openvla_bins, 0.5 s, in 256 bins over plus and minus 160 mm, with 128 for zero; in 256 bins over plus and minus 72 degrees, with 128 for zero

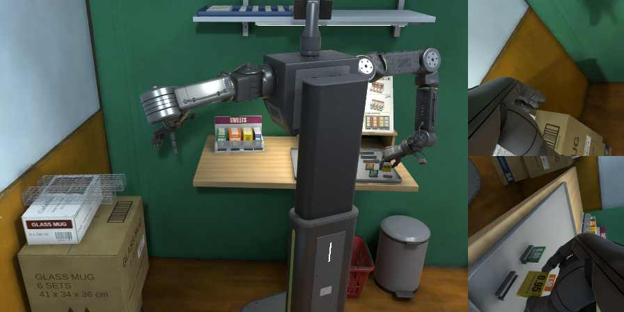R 643 41 1765, 4 57 82, -100 -2 6, 19, tips 13 17 105, 13 62 105, 6 36 57, -8 33 51, -18 33 46. L -257 -32 1629, 0 92 40, 72 27 -64, 81, tips 13 10 103, 18 -89 104, 3 -90 105, -11 -90 102, -24 -88 86. Base. Camera 802, 0 -92 -40

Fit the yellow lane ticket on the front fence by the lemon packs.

35 106 162 128 126 128 14 128 128 128 128 128 128 128 128 128 128 129 127 128 129 128 128 128 128 128 128 128 255 128 128 128 128 128 128 128 128 128 128 128 128 128 128 128 128 128 128
